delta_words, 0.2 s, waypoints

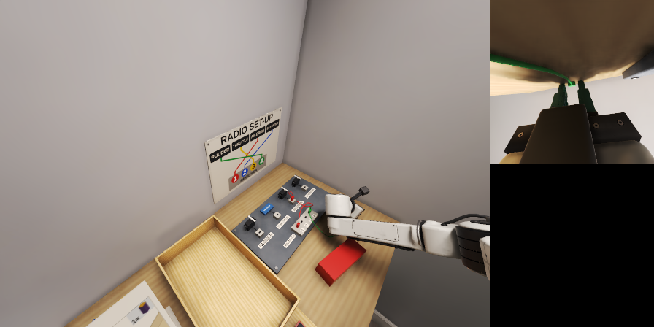R 476 636 512, 70 58 42, -52 0 85, 24. Base. Head -45 38. Camera 654, 0 61 79, 100 0 0

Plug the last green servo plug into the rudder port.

R left 1 down 1 tipaway 0 close 24 B500500500 E501500
